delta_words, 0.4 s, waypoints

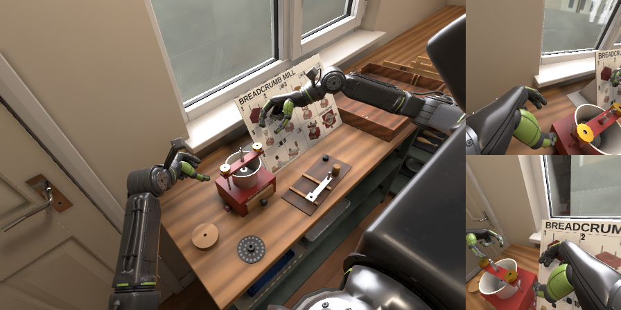R 52 490 629, -53 69 -50, -72 -5 69, 39, tips 15 20 124, 24 73 125, 7 74 125, -10 40 66, -21 39 60. L -167 519 494, 56 76 32, 51 -2 -86, 57, tips 15 -10 125, 24 -83 126, 6 -82 125, -10 -40 66, -21 -39 59. Base. Camera 682, -9 69 72, 99 13 0

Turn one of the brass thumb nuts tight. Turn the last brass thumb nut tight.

R left 11 up 4 near 15 tipaway 10 ccw 26 tipright 4 open 1t500500500i499501500m500501500r500500500l501500499 L right 51 up 30 near 8 tipnear 15 ccw 5 tipleft 23 close 16t500493500i500509500m500508500r500500500l500500500 B500500500
